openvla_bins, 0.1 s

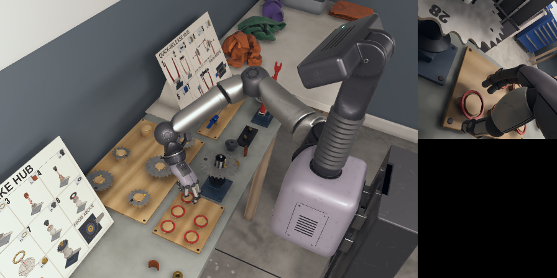R -64 163 1264, -10 75 65, 67 54 -51, 54, tips 12 6 105, 20 73 105, 5 73 105, -8 34 55. Base. Camera 1816, 10 -75 -66

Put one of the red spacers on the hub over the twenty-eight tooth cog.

128 130 130 128 128 128 171 128 128 128 128 128 128 128 128 128 128 128 128 128 128 128
